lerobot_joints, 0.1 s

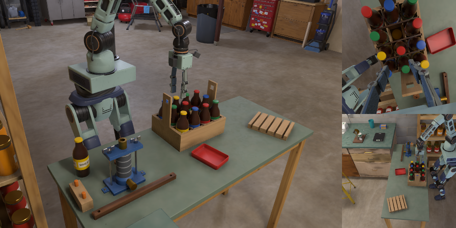R joints -22 18 -1 117 0 45 -61, 416 154 236, 0 0 -100, 99 -13 0, 58. Torso joints 432. Base. Camera 1206 -728 779, -60 64 -49, 71 70 5
{"j1.pos": -22.3, "j2.pos": 18.0, "j3.pos": -0.6, "j4.pos": 117.1, "j5.pos": 0.4, "j6.pos": 44.7, "j7.pos": -61.3, "grip.pos": 42, "t1.pos": 432.3, "forward.pos": 0.0, "left.pos": 0.0, "turn_left.pos": 0.0}

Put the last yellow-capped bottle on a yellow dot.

{"j1.pos": -22.2, "j2.pos": 17.3, "j3.pos": -0.6, "j4.pos": 116.9, "j5.pos": 0.3, "j6.pos": 45.5, "j7.pos": -61.3, "grip.pos": 42, "t1.pos": 432.4, "forward.pos": -0.2, "left.pos": 0.0, "turn_left.pos": 0.0}
